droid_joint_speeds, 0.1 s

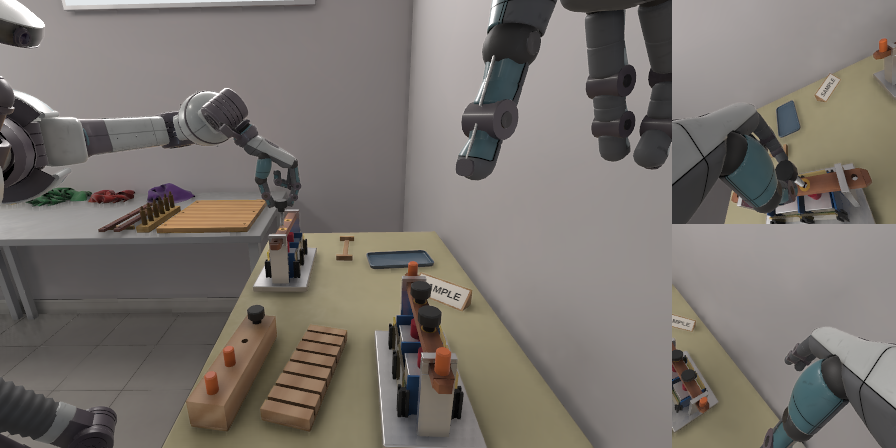R joints 23 110 19 91 105 -64 8, 680 -611 430, 0 0 -100, 100 0 0, 119, tips 21 -14 152, 30 130 154, 6 130 155. L joints 118 51 -79 129 60 -85 70, 643 108 221, 0 0 -100, -99 12 0, 15, tips 22 -33 153, 23 -82 155, 9 -55 79. Torso joints 406. Base. Camera 446 -784 461, 35 88 -32, 93 -37 -2

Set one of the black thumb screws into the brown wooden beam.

[-0.02, 0.01, 0.01, -0.01, 0.01, 0.01, 0.00, 0.00, 0.000, 0.000, 0.000, 0.000, 0.000, 0.000, 0.000, 0.000, 0.000, -0.01, -0.01, 0.00, -0.01, 0.00, 0.00, 0.00, 1.00, 0.000, 0.000, 0.000, 0.000, 0.000, 0.000, 0.000, 0.000, 0.000, -0.001, 0.000, 0.000, 0.00]
